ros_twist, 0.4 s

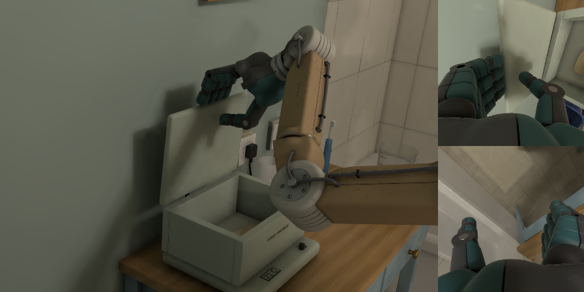R 662 -242 891, -1 0 -100, 0 100 0, 156, tips 0 -96 181, 43 93 184, 14 93 184, -14 93 184, -43 93 184. L 657 580 1130, 55 55 -63, -45 -44 -78, 33, tips 0 32 181, 43 -28 183, 14 -28 183, -14 -28 183, -43 -28 183. Camera -552 811 1500, 92 -18 -36, -16 -98 7

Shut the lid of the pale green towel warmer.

right_twist: {linear: {x: 0.000, y: 0.001, z: 0.000}, angular: {x: 0.00, y: 0.00, z: 0.00}}
right_gripper: {position: 0.156}
right_thumb: {thumb_x: 0.000, thumb_y: 0.000, thumb_z: 0.000}
right_index: {index_x: 0.000, index_y: 0.000, index_z: 0.000}
right_middle: {middle_x: 0.000, middle_y: 0.000, middle_z: 0.000}
right_ring: {ring_x: 0.000, ring_y: 0.000, ring_z: 0.000}
right_little: {little_x: 0.000, little_y: 0.000, little_z: 0.000}
left_twist: {linear: {x: -0.107, y: -0.100, z: -0.020}, angular: {x: 0.26, y: -0.27, z: -0.01}}
left_gripper: {position: 0.040}
left_thumb: {thumb_x: 0.000, thumb_y: 0.000, thumb_z: 0.000}
left_index: {index_x: 0.000, index_y: -0.005, index_z: -0.001}
left_middle: {middle_x: 0.000, middle_y: -0.005, middle_z: -0.001}
left_ring: {ring_x: 0.000, ring_y: -0.005, ring_z: -0.001}
left_little: {little_x: 0.000, little_y: -0.005, little_z: -0.001}
